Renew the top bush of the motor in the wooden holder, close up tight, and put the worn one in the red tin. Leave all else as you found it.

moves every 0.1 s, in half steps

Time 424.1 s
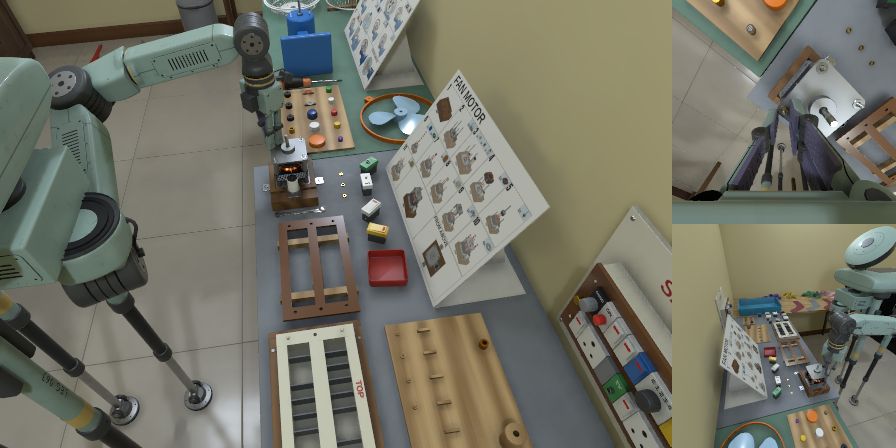C549 R455660458500600500566500425014e369616436

R497502506500612500500e498514504
R498500504500610500500e501504501
R498500504500612500500e503506503
R500500506500610500500e503496500
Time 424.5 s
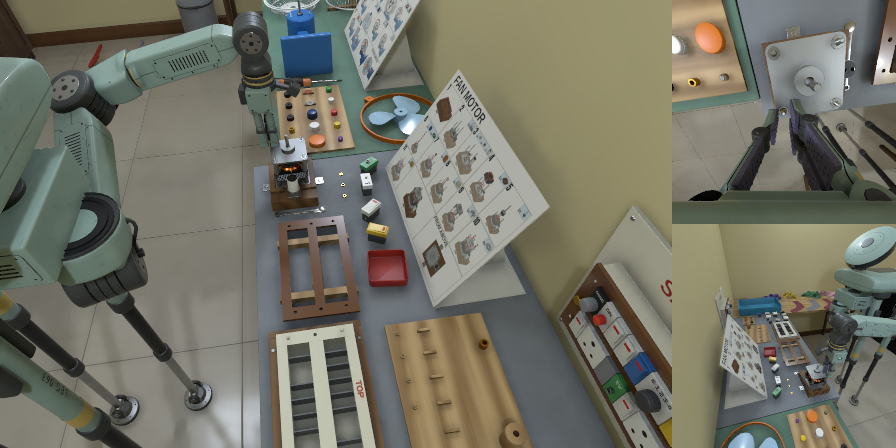C549 R454660459500600500488500401014e369619437

R501500507500610500500
R503500506500610500500e504500502
R504502504500612500500e504494499
R506500503500612500500
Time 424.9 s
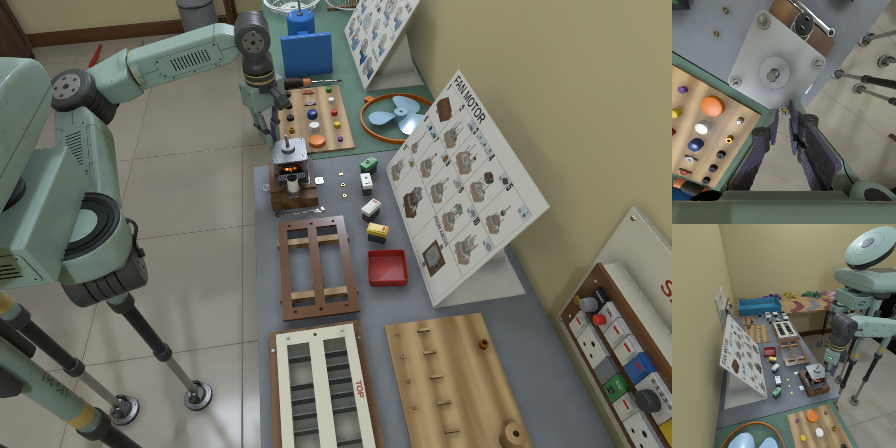C549 R455660460500600500419500441014e369618437

R506498503500610500500e504500502
R507500502500612500500e503496500
R506500500500612500500e504500502
R506500500500610500500e501494499
